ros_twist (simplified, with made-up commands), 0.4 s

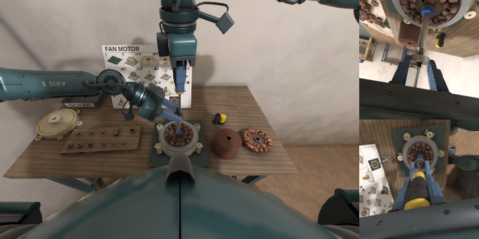R 395 2 297, 1 0 -100, -99 -14 -1, 29. L 394 7 177, 2 -80 -60, 100 2 0, 33. Base. Head 0 50. Camera 105 0 491, 64 0 -76, 0 -100 0

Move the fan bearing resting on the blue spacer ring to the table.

right_twist: {linear: {x: 0.000, y: 0.000, z: 0.000}, angular: {x: 0.00, y: 0.00, z: 0.00}}
right_gripper: {position: 0.000}
left_twist: {linear: {x: 0.000, y: 0.002, z: 0.005}, angular: {x: 0.00, y: 0.00, z: 0.00}}
left_gripper: {position: 0.000}
cmd_vel: {linear: {x: 0.000, y: 0.000}, angular: {z: 0.000}}
head: {pan: 0.00, tilt: 0.00}
